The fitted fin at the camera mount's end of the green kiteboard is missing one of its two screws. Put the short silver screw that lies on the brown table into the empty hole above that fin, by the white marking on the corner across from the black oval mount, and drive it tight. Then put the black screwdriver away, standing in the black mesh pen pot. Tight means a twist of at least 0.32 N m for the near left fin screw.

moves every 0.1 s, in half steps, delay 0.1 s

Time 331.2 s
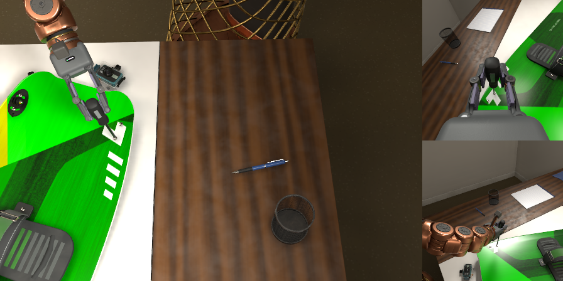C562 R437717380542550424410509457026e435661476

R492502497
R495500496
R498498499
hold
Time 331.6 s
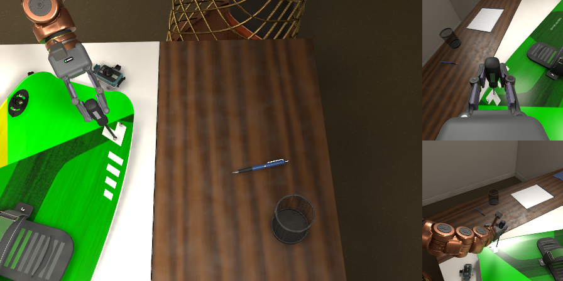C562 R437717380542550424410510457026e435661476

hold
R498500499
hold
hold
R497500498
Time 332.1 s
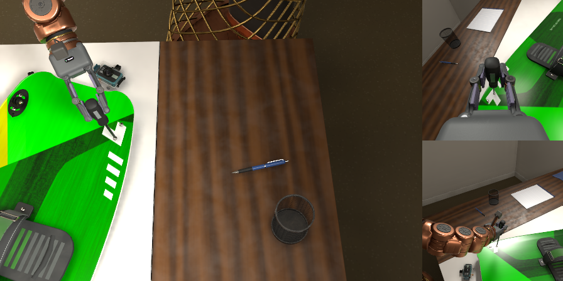C562 R437717380542550424410510457026e435661476

R494500495
R495500496
R498500499
hold
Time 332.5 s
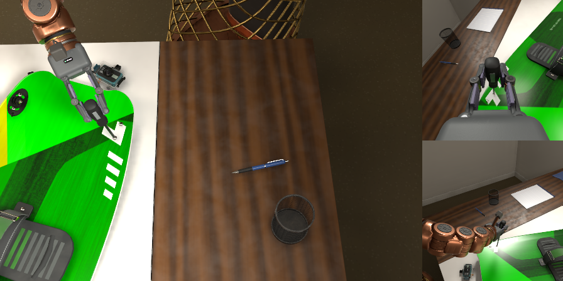C562 R436717380542550424410510457026e435661476

hold
hold
R500500500500516503500
R501502498501532506500
R503500500500540507500
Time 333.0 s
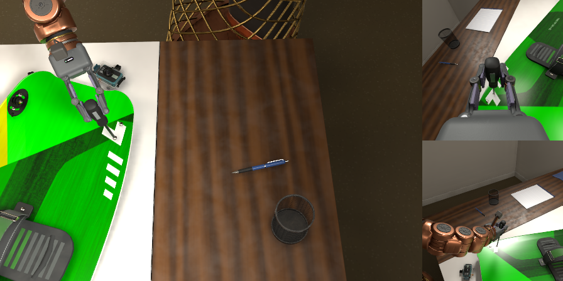C562 R436718380539550422409510461026e436660477

R501504498502540507500
R500500500504540505500
R500502500504540505500
R500498500504542505500
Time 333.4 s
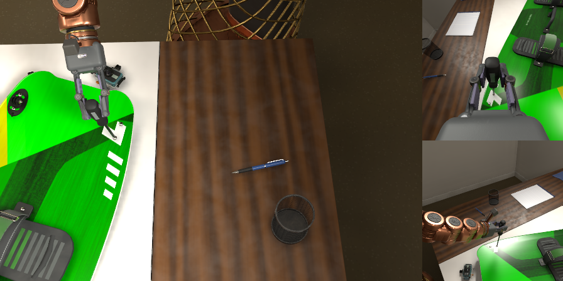C562 R437718380513551415401505488026e445654482

R500502500504542505500
R502502501504540505500
R499500502502542504500
R499504502502542504500
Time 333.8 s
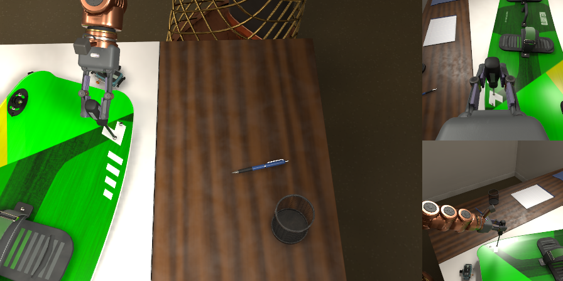C562 R437717380487552416401501516026e453653483

R502504501504542505500
R500502500502544504500
R499500502502544504500
R499502502502542504500
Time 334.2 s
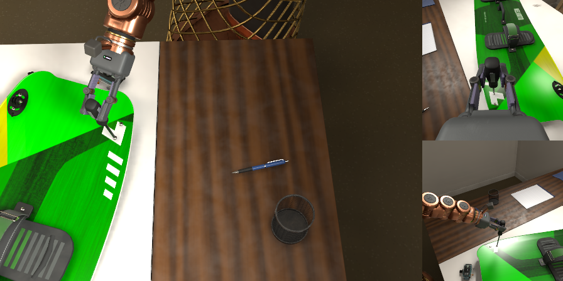C562 R436717380462552424410497544026e462656481

R500504500502542504500
R500504500501542506500
R499500502501544506500
R499500502501544506500
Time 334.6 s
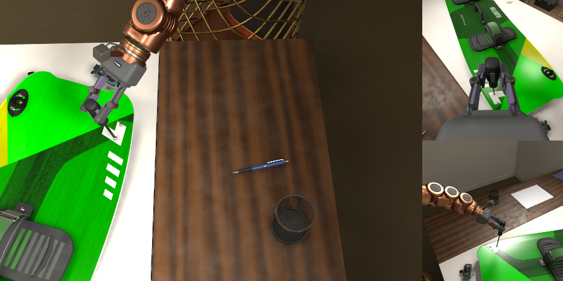C562 R436718380440552439426493567026e476658472

R499502502502542507500
R502500501502542507500
R502500501501540506500
R504496501502526504500
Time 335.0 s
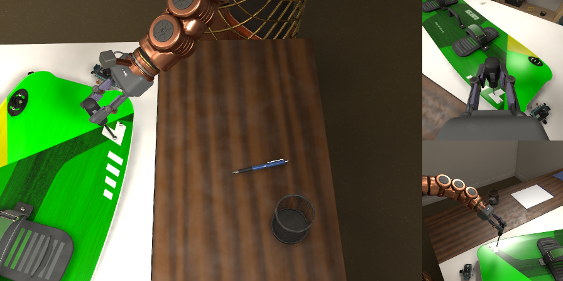C562 R436717380423550460450491586026e494662460

R503490500502508501500
R500488500498486499500
R499492502498470496500
R500498500499462494500
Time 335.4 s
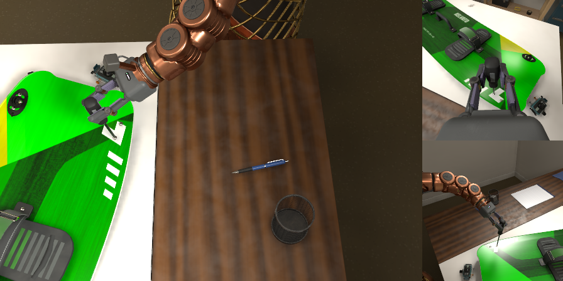C562 R436716380419548466456489589026e499664456

R501500498499460492500
R498500499499458492500
R497498500499458492500
R498498499499458492500
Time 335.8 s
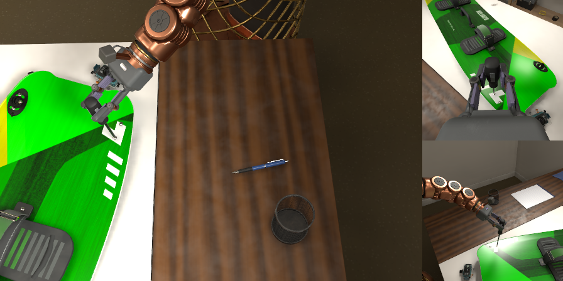C562 R437716380433550445434492574026e483658468

R497498500499458492500
R498500499498456493500
R497496500498458493500
R497498500498458493500
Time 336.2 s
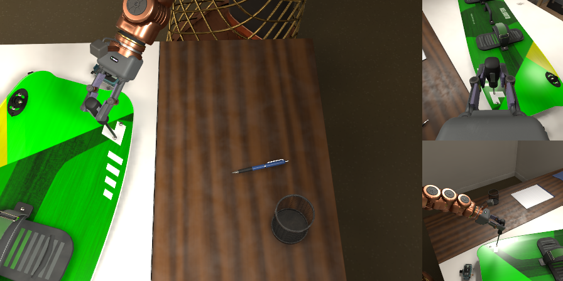C562 R437716380454552428415496552026e467656479

R497500500498458493500
R497500500496458495500
R497498500496460495500
R497496500498462493500
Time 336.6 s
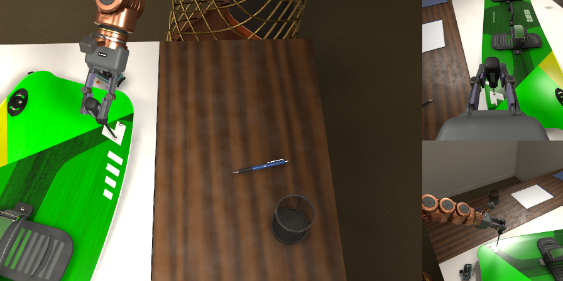C562 R437716380478553418403499526026e456653484

R498502503498460493500e468488489
R498508503499456492500
R496500502498456493500
R499498502498458493500
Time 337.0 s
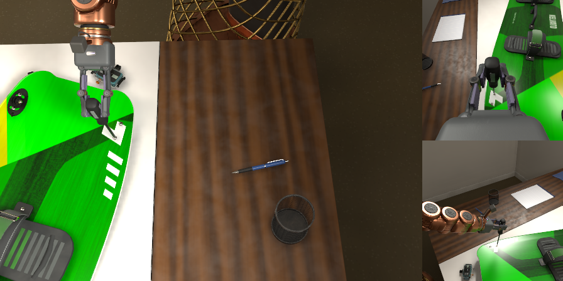C562 R437716379503552415400504499026e450650481

R500502503498458493500
R497500500496458495500
R497502500495458494500
R498506503496468495500
